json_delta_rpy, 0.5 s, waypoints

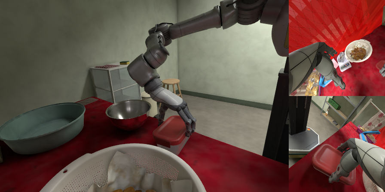R 501 -334 68, -1 2 -100, -15 99 2, 95, tips 9 -5 134, 25 107 136, 7 105 135, -11 105 131. L 552 -109 465, 0 0 -100, -100 0 0, 104, tips 9 10 133, 25 -112 135, 6 -113 135, -11 -113 131. Camera 897 -68 360, -66 -67 -34, -69 72 -9

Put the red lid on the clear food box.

{"right": {"position": {"x": -0.3, "y": 0.0, "z": -2.0}, "rotation": {"roll": -1.2, "pitch": -0.2, "yaw": 0.1}, "grip": 0.76, "thumb": {"thumb_x": -5.0, "thumb_y": 20.0, "thumb_z": 2.0}, "index": {"index_x": -1.0, "index_y": -10.0, "index_z": 1.5}, "middle": {"middle_x": -0.1, "middle_y": -7.5, "middle_z": 0.0}, "ring": {"ring_x": 0.0, "ring_y": -4.6, "ring_z": 1.1}}, "left": {"position": {"x": -0.1, "y": -0.3, "z": 0.0}, "rotation": {"roll": -0.1, "pitch": -0.1, "yaw": 0.0}}}
